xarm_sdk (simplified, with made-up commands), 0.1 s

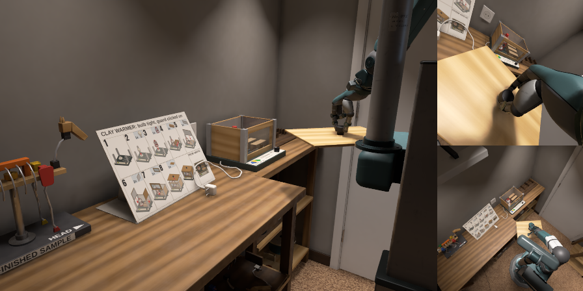R 291 329 249, 0 0 -100, 61 80 0, 16, tips 15 25 124, 15 68 125, 6 45 63. Base. Camera -789 93 471, 80 53 -27, 55 -83 0
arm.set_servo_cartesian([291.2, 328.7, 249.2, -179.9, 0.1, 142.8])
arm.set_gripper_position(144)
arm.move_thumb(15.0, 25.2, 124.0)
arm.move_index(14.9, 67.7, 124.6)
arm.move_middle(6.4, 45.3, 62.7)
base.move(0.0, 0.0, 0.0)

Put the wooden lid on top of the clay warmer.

arm.set_servo_cartesian([291.5, 328.4, 250.3, -179.9, 0.1, 142.7])
arm.set_gripper_position(9)
arm.move_thumb(18.6, 62.1, 109.0)
arm.move_index(21.2, 33.4, 109.5)
arm.move_middle(6.4, 45.4, 62.8)
base.move(29.2, 0.0, -0.1)
